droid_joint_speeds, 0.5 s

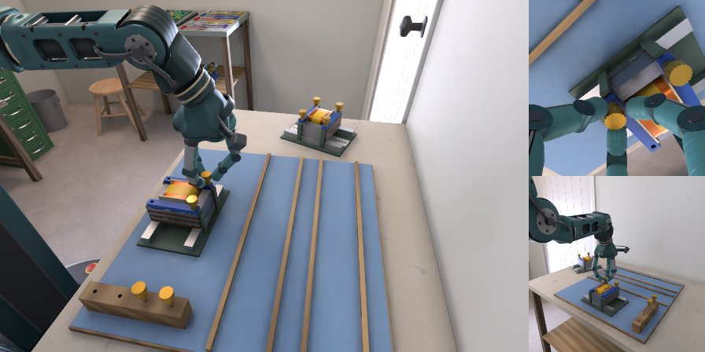R joints -12 23 68 8 -60 165, 534 101 102, -12 -6 -99, -90 -41 14, 19, tips 0 -18 151, 16 9 151, -15 9 152. Torso joints 837. Base. Camera 757 -287 455, -21 74 -64, 97 25 -3

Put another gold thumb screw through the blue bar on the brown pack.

[0.10, 0.12, -0.17, 0.70, -0.47, -1.66, 0.79, 0.000, -0.006, 0.001, 0.008, 0.005, 0.002, -0.009, 0.005, 0.003, 0.000, 0.000, 0.000, 0.000]
